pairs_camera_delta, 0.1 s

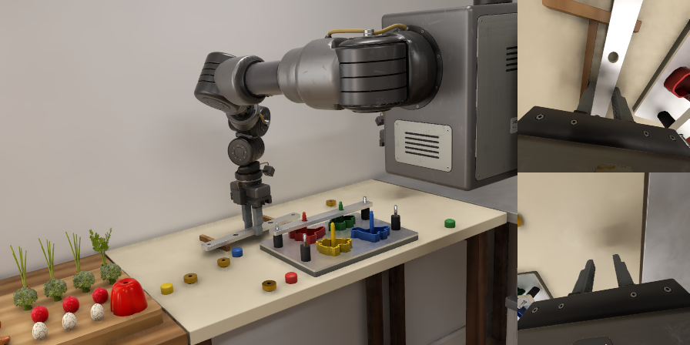R 411 -13 1634, 8 97 24, 79 -21 57, 34. L -13 144 1428, 8 97 24, 63 14 -77, 29. Base. Camera 1347, -8 -97 -24

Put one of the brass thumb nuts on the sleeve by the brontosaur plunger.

R: position x=-10 y=+0 z=-1 rotation rx=-0.2 ry=-2.4 rz=-0.6 grip=+13 | L: position x=+7 y=-20 z=-10 rotation rx=+0.0 ry=+0.5 rz=+0.1 grip=-10
